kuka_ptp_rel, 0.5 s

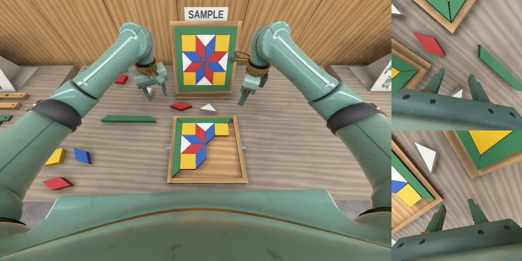R joints 65 34 -52 97 118 -140 36, 507 -201 87, 0 1 -100, 92 -40 -1, 52. L joints 68 23 -55 86 112 -138 -55, 536 151 77, 0 0 -100, -41 91 0, 56. Torso joints 318. Base. Camera 139 -1 485, 48 -1 -88, -2 -100 0

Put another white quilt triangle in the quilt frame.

R: PTP_REL {A1 0.06, A2 0.01, A3 -0.05, A4 0.05, A5 0.06, A6 -0.02, A7 0.09}
L: PTP_REL {A1 3.39, A2 -6.12, A3 7.50, A4 -27.30, A5 -17.18, A6 11.09, A7 -21.77}
